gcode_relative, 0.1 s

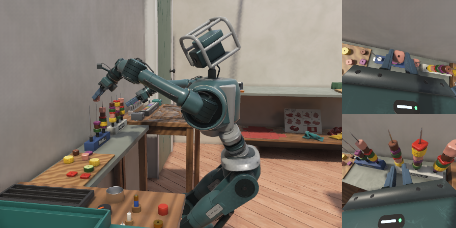R 528 -281 950, 79 35 -50, 41 -91 -1, 16. L 605 -13 1034, 68 0 -73, 1 -100 0, 30. Base. Camera -26 1418 1264, 17 -96 -21, -99 -17 0

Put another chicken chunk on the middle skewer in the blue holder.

T2 G91 G1 X0.9 Y0.1 Z-2.3 A0.0 B0.0 C0.0 S28.1
